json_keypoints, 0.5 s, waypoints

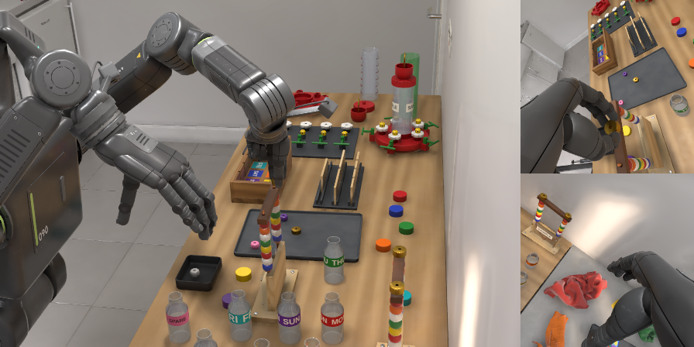R 436 -304 432, 0 0 -100, 100 0 0, 96, tips 15 -12 123, 21 106 124, 4 106 125, -13 107 122, -28 104 102. L 506 108 285, 0 1 -100, 23 -97 -1, 14, tips 15 -31 124, 24 -59 125, 6 -60 125, -10 -43 56, -22 -42 51. Base. Camera 745 -1080 914, -20 87 -46, 98 20 -5
{"right": {"points": [436.4, -303.5, 551.9, 378.4, -303.7, 432.0, 494.4, -303.6, 431.9], "thumb": [15.0, -12.0, 123.1], "index": [21.1, 105.6, 124.2], "middle": [4.0, 106.3, 125.3], "ring": [-12.5, 106.7, 121.6], "little": [-28.1, 104.4, 102.2]}, "left": {"points": [506.6, 107.0, 404.9, 510.2, 91.6, 284.7, 502.6, 124.6, 285.0], "thumb": [15.4, -30.6, 123.9], "index": [24.2, -58.7, 125.4], "middle": [5.7, -60.0, 125.1], "ring": [-10.5, -42.5, 55.7], "little": [-22.0, -41.9, 50.8]}, "base": [0.0, 0.0, 0.000]}

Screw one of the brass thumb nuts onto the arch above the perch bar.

{"right": {"points": [436.4, -303.3, 551.8, 378.2, -303.5, 431.9, 494.2, -303.5, 431.8]}, "left": {"points": [486.7, 60.9, 400.6, 491.4, 51.8, 280.6, 481.2, 69.7, 280.6], "thumb": [16.4, -44.3, 119.9], "index": [22.0, -52.8, 123.2], "middle": [5.5, -53.4, 122.5], "ring": [-10.7, -42.8, 55.3], "little": [-21.6, -41.9, 50.9]}}
